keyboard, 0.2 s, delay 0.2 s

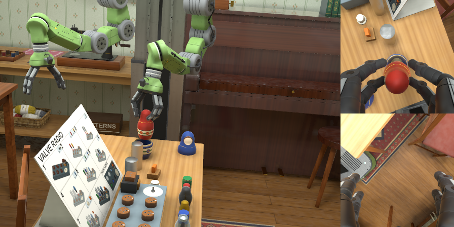R -476 533 1655, 8 99 -9, -77 0 -64, 126, tips 18 -74 147, 18 74 147, -18 74 147, -18 -74 147. L -62 584 1545, -15 94 -29, -90 0 44, 36, tips 18 26 146, 18 -26 147, -18 -27 147, -18 27 146. Base. Camera 759, 2 35 94, 100 -6 0

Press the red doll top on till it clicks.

L> a1 f22 s1 middle 0 1 0
